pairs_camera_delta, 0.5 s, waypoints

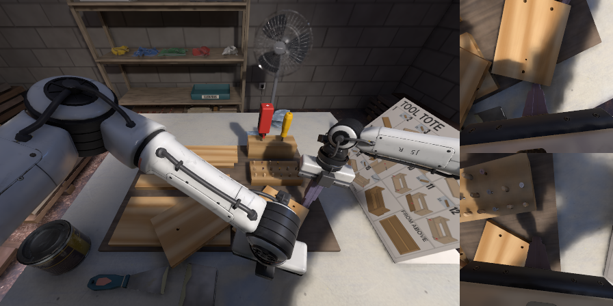R 243 161 560, -10 80 59, 95 25 -18, 0. L 86 275 437, 10 65 75, 95 16 -26, 0. Base. Head 0 43. Camera 527, 0 -73 -68

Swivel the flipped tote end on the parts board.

R: position x=+5 y=-3 z=+4 rotation rx=-0.5 ry=-0.4 rz=+0.1 | L: position x=-6 y=+4 z=-3 rotation rx=+0.5 ry=+0.0 rz=-0.3 grip=+1 | base forward=+0 left=+0 turn_left=+0.0 | head pan=+0.1 tilt=+0.0
